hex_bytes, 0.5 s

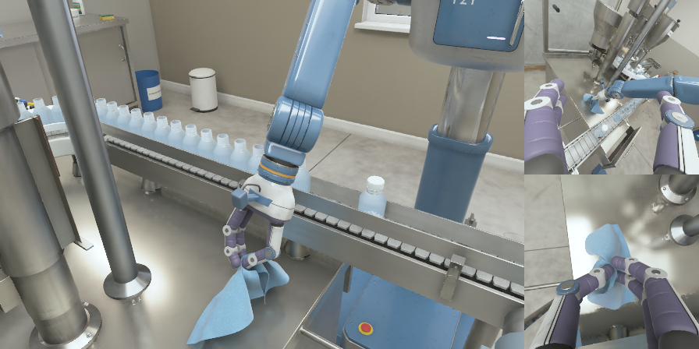R -36 440 457, -34 90 -28, -77 -10 63, 0, tips 0 -5 143, 12 7 146, -12 8 146. L 279 64 443, -96 29 -4, -16 -41 90, 126, tips 0 75 145, 12 -74 147, -12 -74 147. Camera 849, -1 52 86, 100 2 0

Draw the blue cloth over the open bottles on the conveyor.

9C6AC137D8977D7533FFF8008757A98007987C48007997C4800800800800800800000800800800800800800800800800
